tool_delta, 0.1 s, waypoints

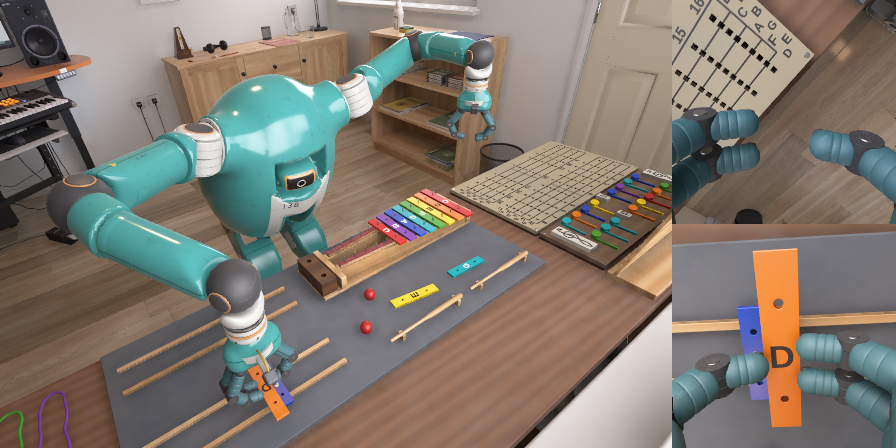R -162 594 390, 0 100 0, -82 0 -57, 16, tips 0 -18 130, 12 15 131, -12 15 131. L 357 489 1102, 0 100 0, -95 0 31, 28, tips 0 23 129, 12 -22 130, -12 -22 130. Base. Camera 662, -4 57 82, 100 7 0

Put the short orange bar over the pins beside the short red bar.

R467382489499500499486t500507496i500495498m500494497 L500500500t500499500i500500500m500500500 B500499500
